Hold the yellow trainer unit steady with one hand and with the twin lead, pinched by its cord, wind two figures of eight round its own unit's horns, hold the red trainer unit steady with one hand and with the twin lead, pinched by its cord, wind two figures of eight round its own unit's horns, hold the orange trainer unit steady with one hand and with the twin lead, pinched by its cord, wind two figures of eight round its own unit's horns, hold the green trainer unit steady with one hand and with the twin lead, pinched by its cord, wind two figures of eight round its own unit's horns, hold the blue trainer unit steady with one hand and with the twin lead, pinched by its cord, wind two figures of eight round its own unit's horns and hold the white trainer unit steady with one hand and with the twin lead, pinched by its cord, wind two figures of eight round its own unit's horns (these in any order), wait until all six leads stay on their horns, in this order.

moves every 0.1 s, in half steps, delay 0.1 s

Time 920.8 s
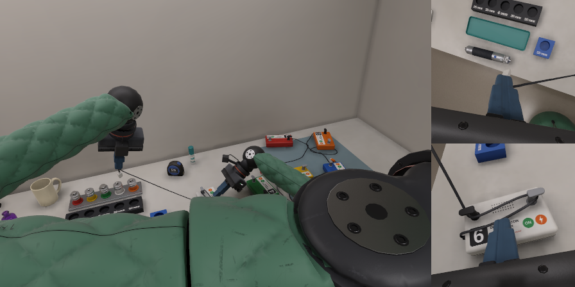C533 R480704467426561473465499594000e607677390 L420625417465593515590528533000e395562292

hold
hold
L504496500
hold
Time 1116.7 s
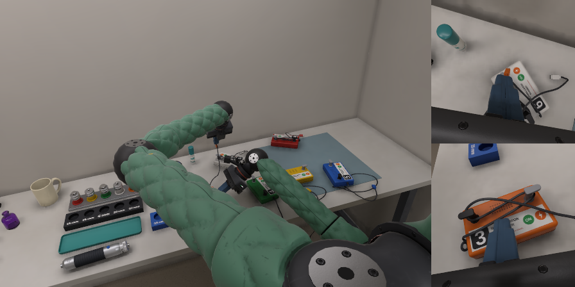C533 R481704467423560479473500596000e604705387 L483683532482589541594503533000e443607395

L438490478
L411488471
L403488468500498500500e463496464
L397488467
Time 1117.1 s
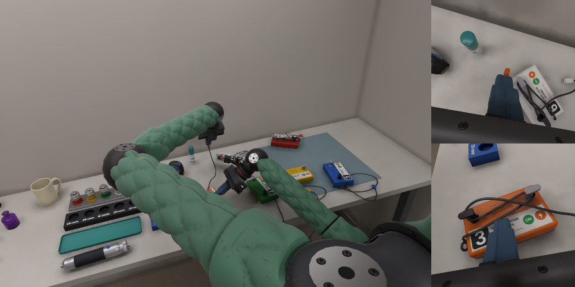C533 R481704467423560479473500596000e604705387 L472682529482589541594503533000e437607390

L399484468
L399486466
L397486461
L411490445500498502500e463498452
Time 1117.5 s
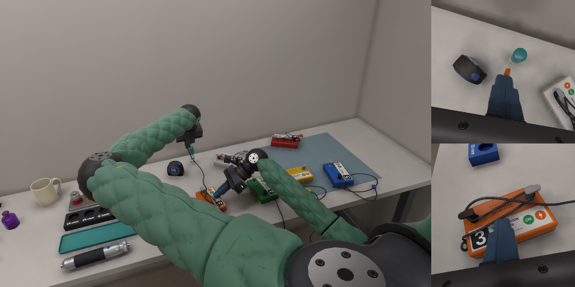C533 R481704467423560479473500596000e604705387 L449680522482589541594503534000e427605379

L423492426e456494439
L431492412e451498425
L435492409e454500423
L437494409e458500423
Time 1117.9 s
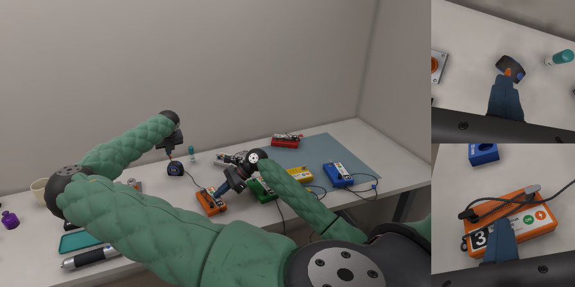C533 R481704467423560479473500596000e604705387 L432678508480589541593504535000e416603364

L441488412500498500500e462498424
L463468412e465488426
L489444414
L506428418
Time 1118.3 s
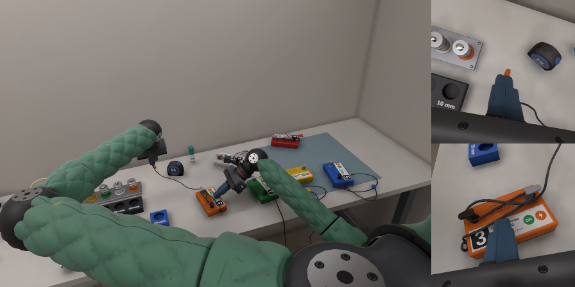C533 R481704467423560479473500596000e604705388 L420677492480589541593504536000e406600345

L514426425498498500500
L515436435
L511450451
L507472473
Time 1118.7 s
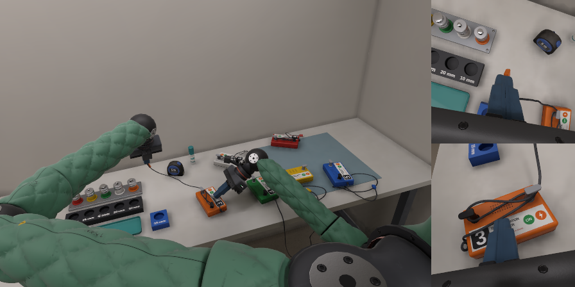C533 R481704467423560479473500596000e604705388 L421661474480589541593504537000e400595330

hold
L504496500
hold
hold
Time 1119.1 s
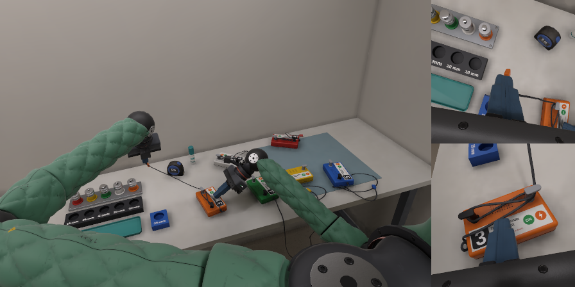C533 R481704467423560479473500596000e604705388 L421658470480589541593504537000e399594327

L502496498
L502494498
hold
hold
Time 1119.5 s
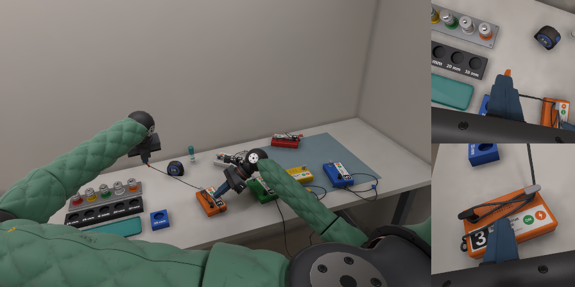C533 R481704467423560479473500596000e604705388 L421658470480589541593504537000e399594326

L502496498
hold
hold
hold
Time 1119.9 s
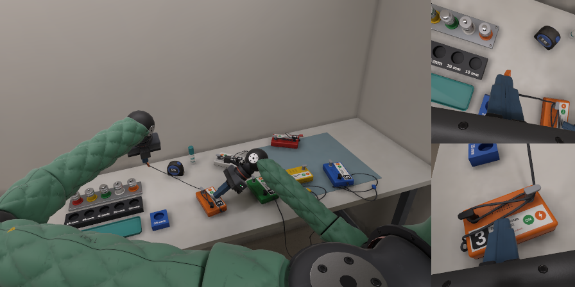C533 R481704467423560479473500596000e604705388 L421658470480589541593504537000e399594326

hold
hold
hold
hold
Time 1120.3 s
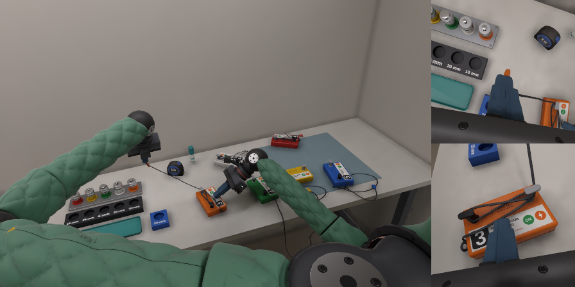C533 R481704467423560479473500596000e604705388 L421658470480589541593504537000e399594326

hold
hold
hold
hold
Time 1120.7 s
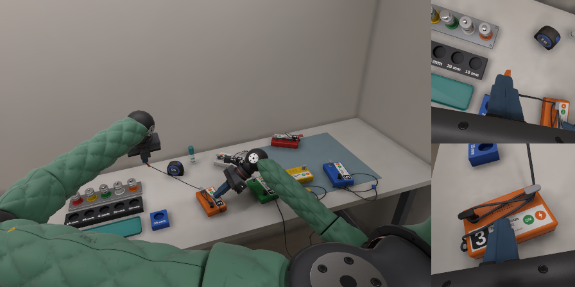C533 R481704467423560479473500596000e604705388 L421658470480589541593504537000e399594326

hold
hold
L529480495
L555462490
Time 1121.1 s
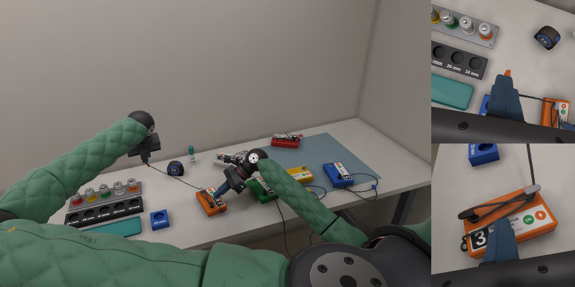C533 R481704467423560479473500596000e604705388 L421658470480589541593504537000e399594326

L578448488500500500500e502484518
L586444485500500498500e506480521
L592444483
L593452479500500498500
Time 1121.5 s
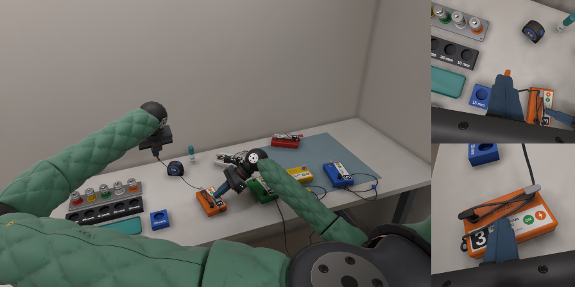C533 R481704467423560479473500596000e604705388 L435648467480589541593504537000e399591328

L595468472
L600484462500500498500
L601494458
L601498458500500498500e508500525
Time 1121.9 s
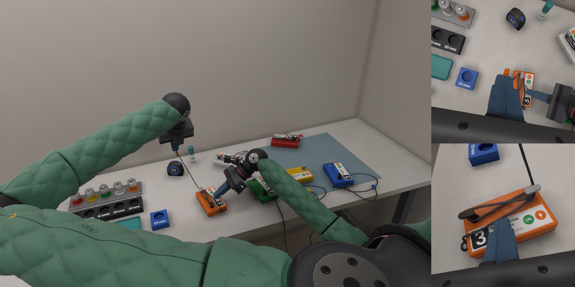C533 R481704467423560479473500596000e604705388 L455642461481589541593502537000e400589331

L598510462e511500533
L598522468500500496500e514508540
L600536470e515518546
L595542474e517524550
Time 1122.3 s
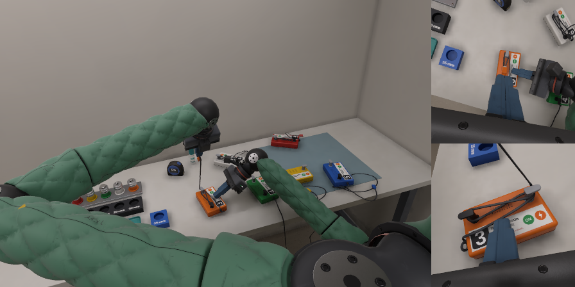C533 R481704467423560479473500596000e604704387 L473643454482589542593501537000e402589336

L593546473498500498500e517522550
L587554471
L574562467500498498500
L562576464500498496500
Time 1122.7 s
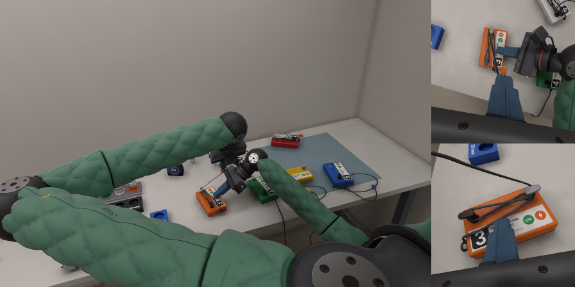C533 R481704467423560479473500596000e604705388 L494655448484590541593500537000e406593347

L552586467
L545590472500498498500
L536594478e518552524
L528598483e518552520
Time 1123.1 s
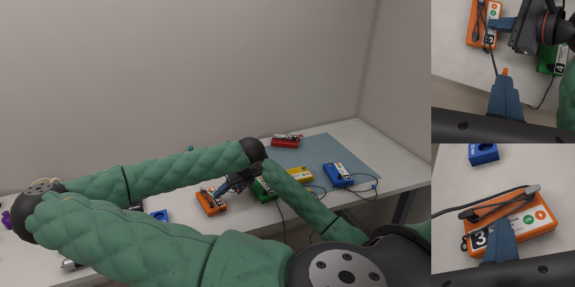C533 R481704467423560479473500596000e604705388 L505673441485590541592498539000e409604352

L520602486e515552514
L515596489500500498500
L511584489
L509562493500498500500
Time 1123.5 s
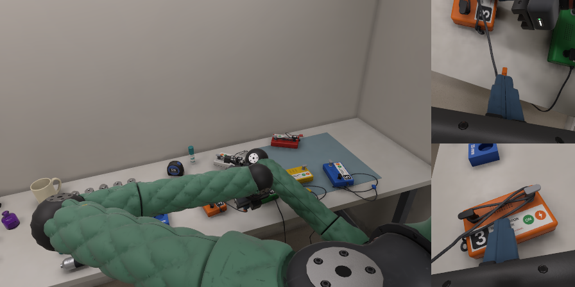C533 R481704467423560479473500596000e604705388 L509691438485590541592498539000e412614355

L505532494
hold
hold
hold
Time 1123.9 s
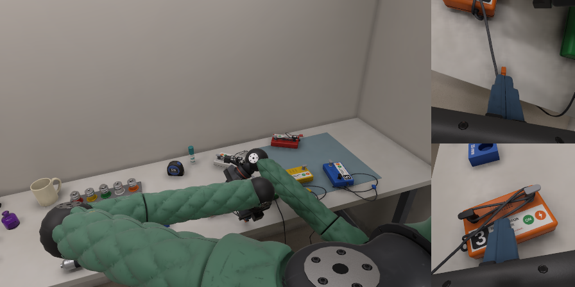C533 R481704467423560479473500596000e604705388 L510703437484590541592498540000e414619356

hold
hold
hold
L478498484
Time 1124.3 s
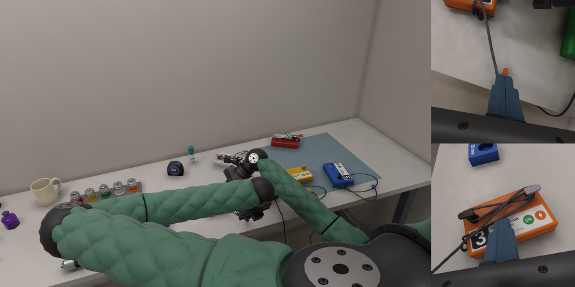C533 R481704467423560479473500596000e604705388 L510703437485590541592498540000e413619356

L453498469
L430496455500498500500
L423496450498496500500
L413496451
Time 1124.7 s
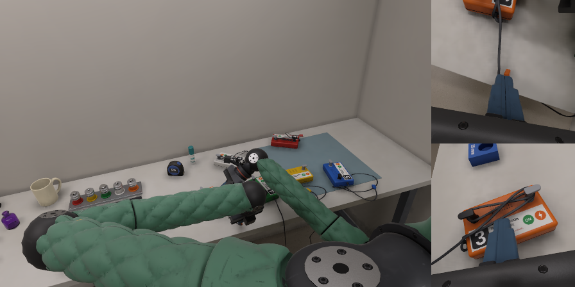C533 R481704467423560479473500596000e604705388 L504703433485590541592497540000e408617346

L412492461500498500500e465470406
L408486479500496500500e471466415
L404478496e477466425
L405476506498498500500
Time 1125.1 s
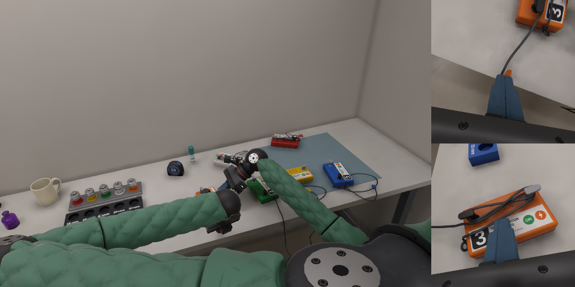C533 R481704467423560479473500596000e604705388 L482701424484590540590497543000e400611326

L404470510498496500500
R502514498 L427454525
L450436541500498500500
L468426555500498500500
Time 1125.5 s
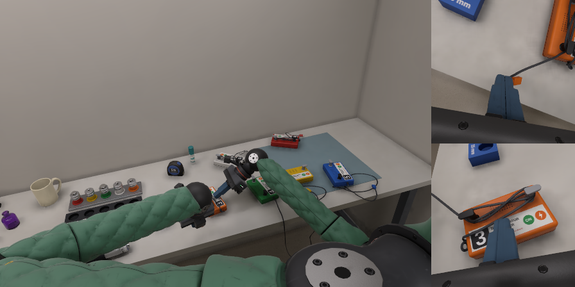C533 R481704467423560479473500596000e604705388 L463695427483591539589497545000e397605314

R504514498 L478426556500496500500
L485436549
L488450535500498502500e503480526
R502514496 L494472517
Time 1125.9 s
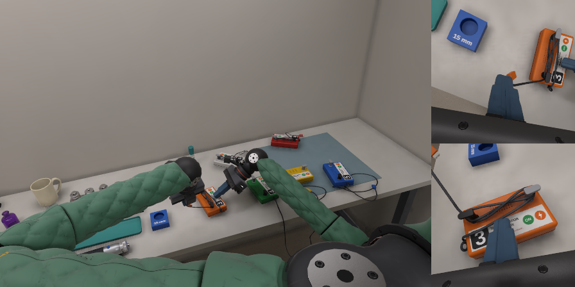C533 R481704468423560479473500596000e604705388 L457681438483591538589497546000e397601317

L499486506
hold
L502496498500500500500
hold
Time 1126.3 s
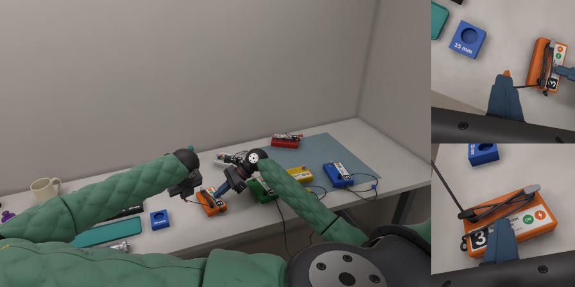C533 R481704468423560479473500596000e604705388 L456677441482591538588498547000e397599318

hold
hold
hold
L518480524500498496500
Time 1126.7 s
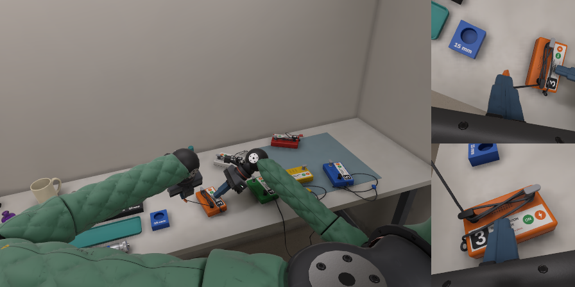C533 R481704468423560479473500596000e604705388 L456677441482591538588498547000e397599318

L531464551503498494500
L538460578505496492500
L537468592505496488500
R502514498 L532486602503496488500
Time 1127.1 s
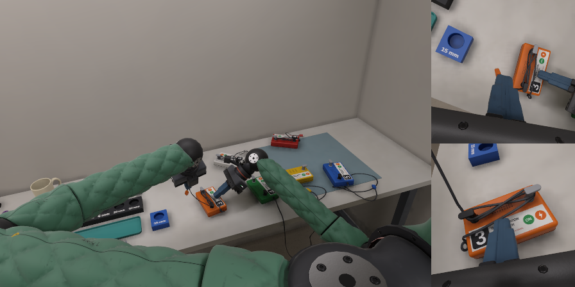C533 R481704467423560479473500596000e604705388 L461672450485591539587493548000e399598327

L525506605505496488500
L526530599505496488500e533522586
L527550589506494484500e534530578
R502512496 L519568566504492476500
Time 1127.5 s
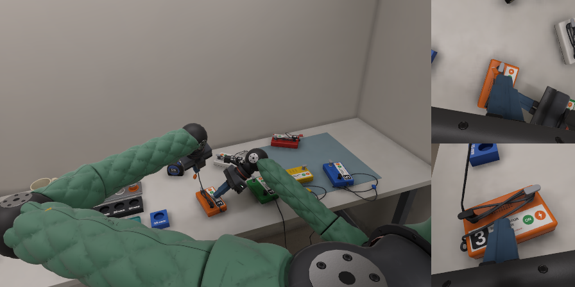C533 R481704468423560479473500596000e604705388 L467674472492591541585484551000e405600345

R506508497 L507580547505492470500
R524480502 L501574528505494474500
R545446509 L506560519504496484500
R563416516 L513542509
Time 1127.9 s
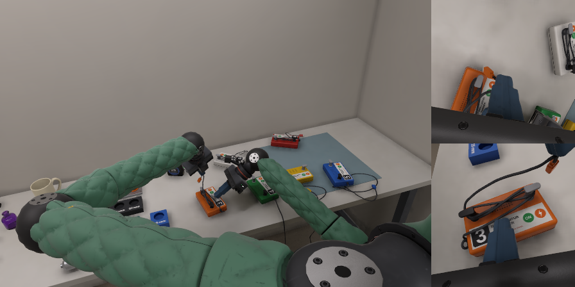C533 R483704468423561479474500596000e605705388 L470689484507590543578468554000e409609351

R575410518 L522530504
R584424521 L539518494502502502500
R594440524 L556508488502502504500e517510530
R600448528 L566504485503502506500
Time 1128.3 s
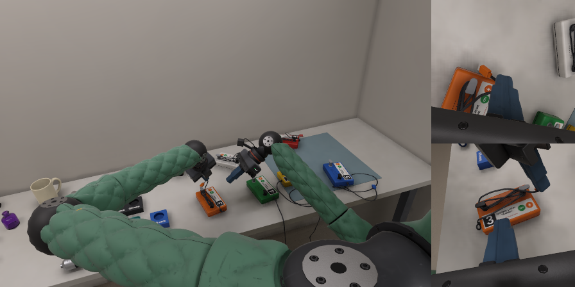C533 R497688472424561479474500596000e612705392 L474697485508590544577466554000e411614354

R596454528 L568504481503502508500
R586460525 L574518461501502508500
R571466517 L574526447501502506500
R555472514 L564528444501502506500
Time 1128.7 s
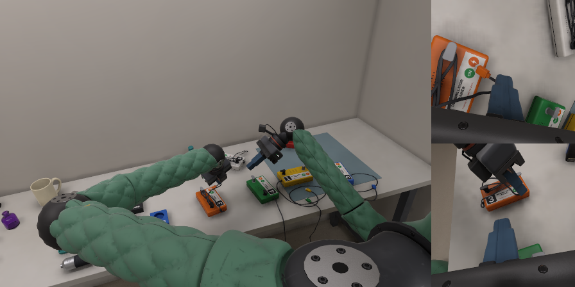C533 R517678477424561479474500596000e621705397 L488699480504589545579469553000e413615357

R539478508 L547522457501502506526
R522488504 L529512473
hold
R504498500 L502498498
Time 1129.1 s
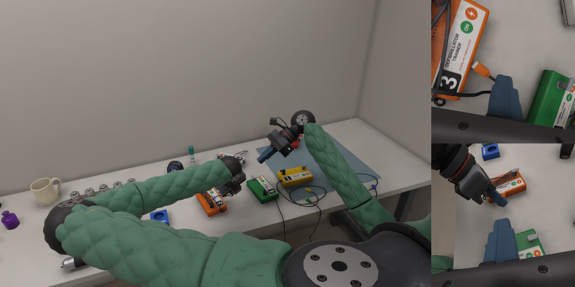C533 R525674479424561479473500596000e626704399 L498704471502589546581472551004e414619357

hold
hold
L504496498
hold
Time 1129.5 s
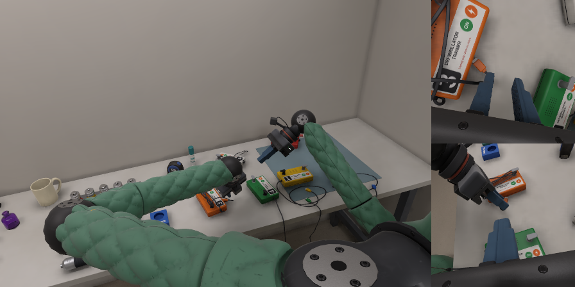C533 R525674480424561479473500596000e626704399 L498704471502589546581472551026e414619357

hold
hold
hold
hold
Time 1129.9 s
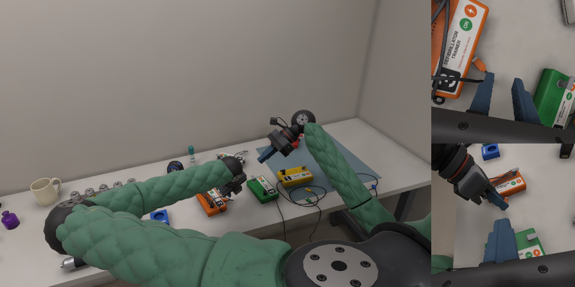C533 R525674480424561479473500596000e626704399 L499704471502589546581472551026e415619358

L500498498
hold
R502498498
hold
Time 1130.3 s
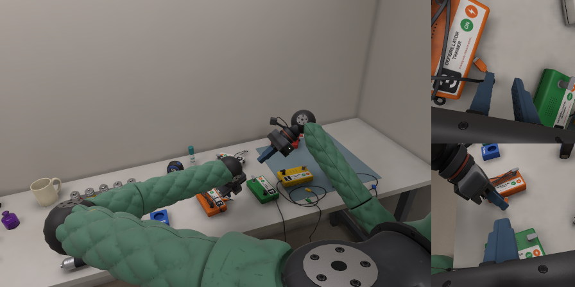C533 R525674480424561479473500596000e626704399 L498704471502589546581472551026e414619357

hold
hold
hold
hold
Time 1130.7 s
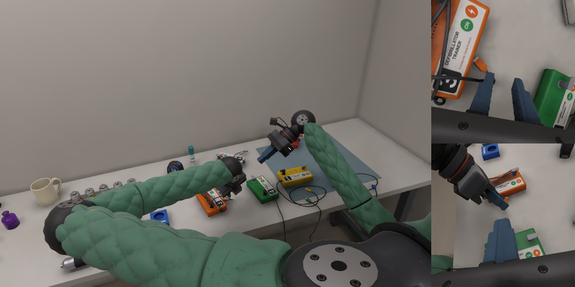C533 R525674480424561479473500596000e626704399 L498704471502589546581472551026e414619357

hold
R490500495512494497500 L503452494
R479504494523486494510 L501408488e488458495
R475504493529482493507 L492394479500500502500e483450486
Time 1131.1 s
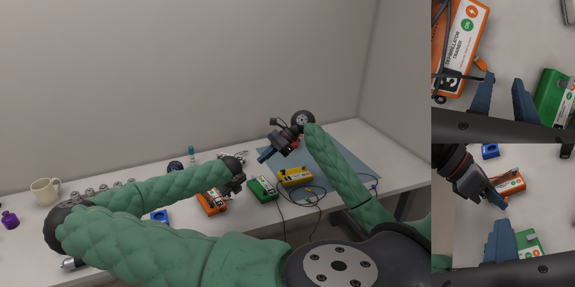C533 R525674480424562479473499596000e626704399 L498703471502589546581472551026e414618357

R477504494531480493513 L485406472500500504500e482454480
R478500496531478491500 L473428467499500506500
R480496498529478491519 L466444462499500508500
R484496500529478491500 L460456460497500508500
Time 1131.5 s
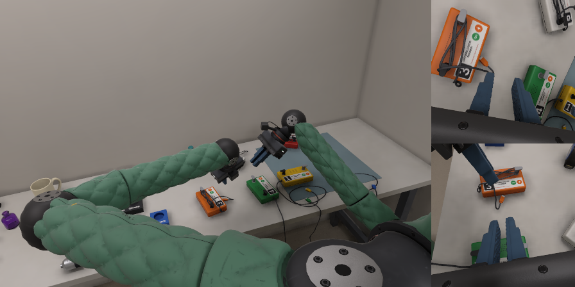C533 R519676478430570483460481590010e627701404 L496683467500589546582473551026e409608351

R486494501529478491509 L458458458497500508500
R486494499529476489500 L458456458499500508500
R484494498527476489509 L458456458499498508500
R484494498527474489500 L458456456499498510500
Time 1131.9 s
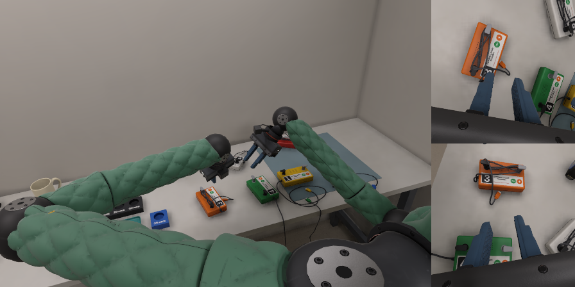C533 R515676479440579489442466574032e629696411 L485673457495589545583479552026e404603341

R486494501527474489509 L458456458499500510500
R486496501525474489500 L458456458497500508500
R486496501523474488509 L460458458497498508500e486478456
R484496500524474486500 L460458458499498510500
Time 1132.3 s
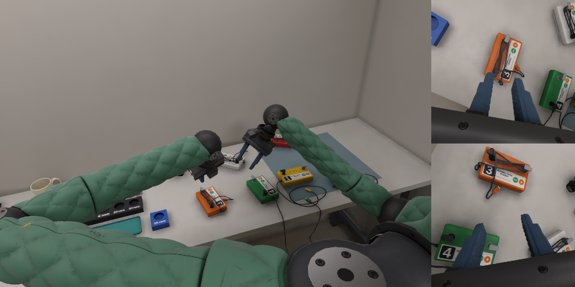C533 R511675479448586494426459554050e630690418 L476664449489589545584484552026e400598330

R482498498524472486507 L462460458499500508500
R474504495524472486500 L468466461499500506500
R465512490522472486507 L476474463499502506500
R457518488522472486500 L483482466499502506500
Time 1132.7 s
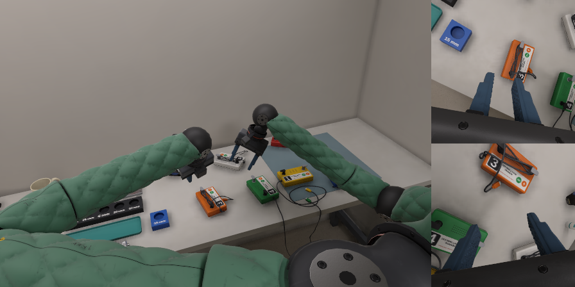C533 R506676479458591500414460531066e628683424 L467657440484588544584489553026e397594318

R457522488520472486506 L485486468500502504500
R455522487520472484500e462462522 L487486469500502504500
R455520485518470484507 L485486468500502504500
R455520485518470484500 L485486466500504504500
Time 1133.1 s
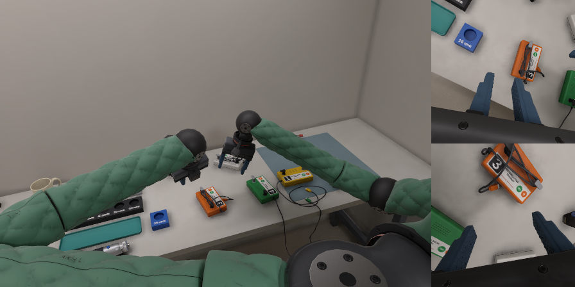C533 R498680477467594505406467510079e622677429 L464654434482588544585492551026e396593310

R455522485516470484506 L485486466500504504500
R453520485516470484500 L485484466500502504500
R455520487516470482506 L487486467500502504500
R457520488514470481500 L487486469500502504500
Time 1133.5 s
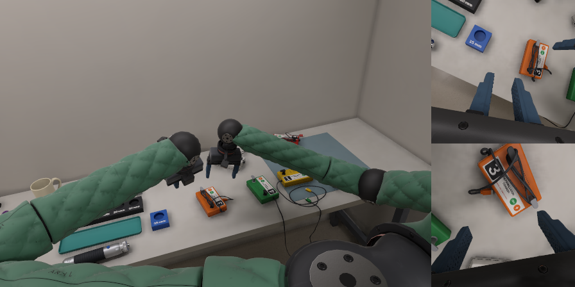C533 R486686474479597511403481482092e614670432 L459652427480587545587494549026e395593302

R459518488512472483504 L487486471500502504500
R465516490512476485500 L491488473500502504500
R469512491509480487500 L494490477500502504500
R484504494505488492500 L497492488
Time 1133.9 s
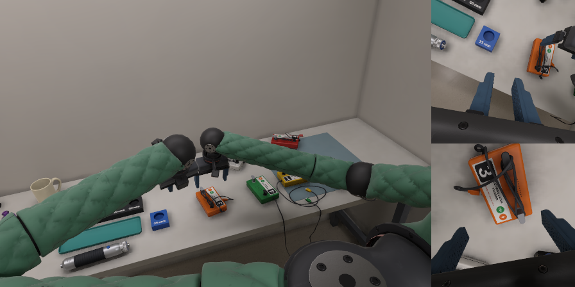C533 R478691472488598516407495464102e604663433 L456650421479587545588497548026e395593294

R496498496
hold
hold
R498530498
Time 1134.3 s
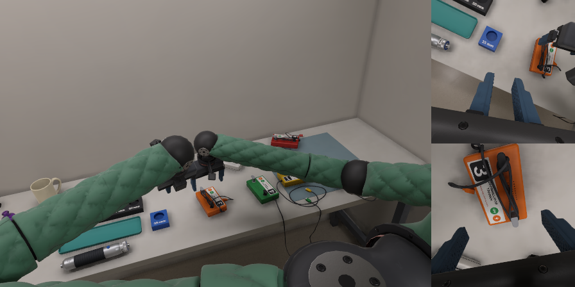C533 R475692472491598519410500457102e601662433 L455649419478587545588498547026e395592293

R494562497500502500500e484514484
R496572498 L502498496
R500560500
R504548498 L502496498
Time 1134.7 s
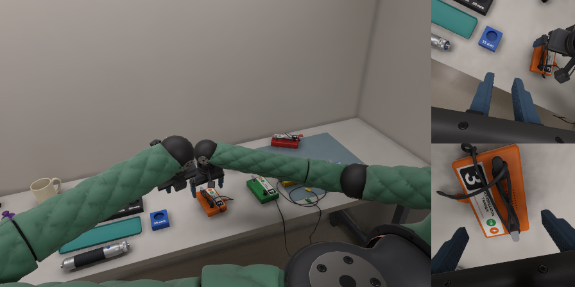C533 R474702472492598519409500457102e601664431 L455649419478587545588498548026e395593292

R504532498
R502514498
hold
hold
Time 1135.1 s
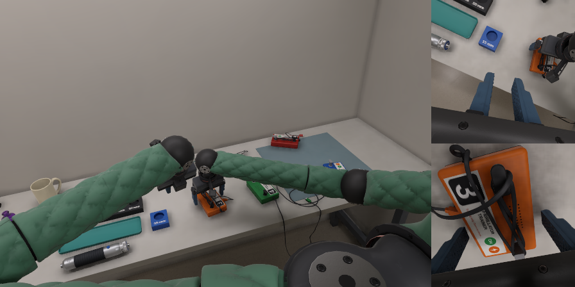C533 R474711472492598519409500458102e601668429 L455649419478587545588498548026e395593292

R502498498500500500466
hold
hold
L504496498
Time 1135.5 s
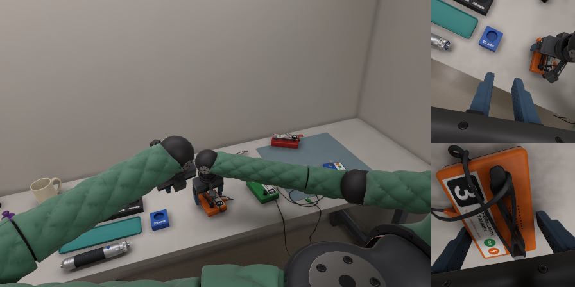C533 R474711472492598519409501458080e601668429 L455649419478587545588498548026e395593292

hold
hold
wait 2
R504468500
R506438505500496500500
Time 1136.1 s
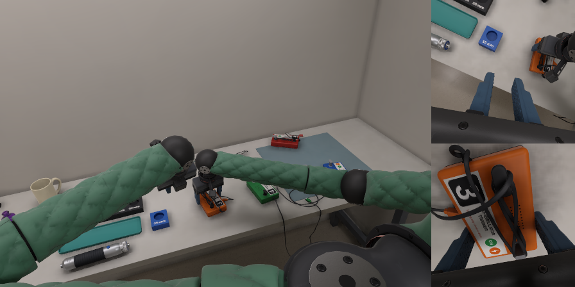C533 R474711472492598518409500458079e601668429 L455649419478587545588498548026e395593292

R507408509500492502500e491458525
R511394513500490500500 L504496498
R526398525500484500500 L506496501
R544412537500478500500 L510498501
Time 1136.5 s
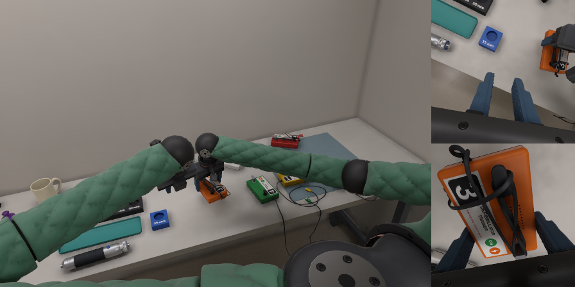C533 R475692474490598518412500452079e602661433 L455649419478587545588498548026e395592292

R565440549498470500500 L514498501500502500500
R578458558498464500500 L516498502
R584468563500462500500 L518500504
R588468563500460500500e567472533 L518500504
